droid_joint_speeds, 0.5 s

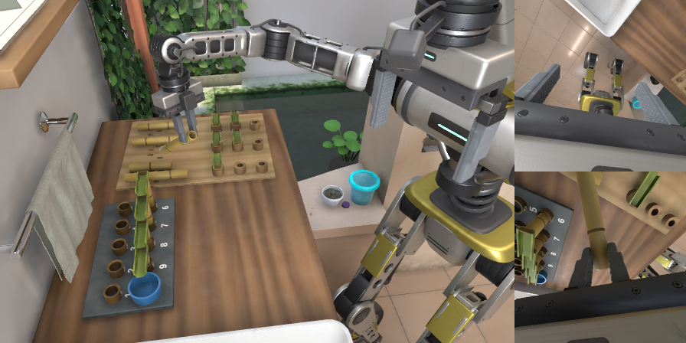R joints 100 69 -90 74 -80 101 83, 451 -454 190, -3 15 -99, -97 -25 0, 22. L joints 159 12 -133 67 -24 105 -143, 389 109 480, 0 0 -100, 0 -100 0, 110. Torso joints 391. Base. Camera 737 333 748, -40 -66 -64, -85 53 -2

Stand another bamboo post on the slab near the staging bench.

[0.10, -0.46, 0.09, -0.47, 0.50, 0.01, 0.62, 0.91, 0.00, 0.00, 0.00, 0.01, 0.00, -0.01, 0.00, 0.00, 0.002, 0.000, 0.000, 0.000]
